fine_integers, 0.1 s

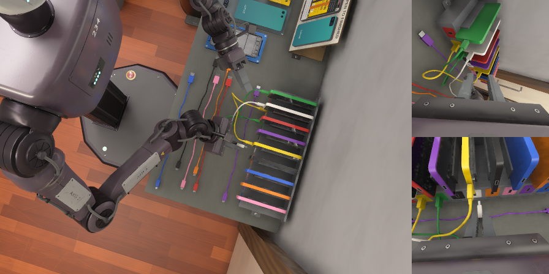R 481 -36 52, 67 1 -74, 1 -100 0, 8. L 451 124 155, 66 -63 -40, 33 -24 91, 28. Base. Camera 429 -171 1334, -4 10 -99, 95 31 0
48138,-3642,5192,-29295,-209,-11303,784,45093,12436,15523,18382,8393,4863,2784,0,0,0

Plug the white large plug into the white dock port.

48816,-2723,3819,-29285,-203,-11245,0,46266,13535,14936,18552,10825,6329,2784,20,7,0
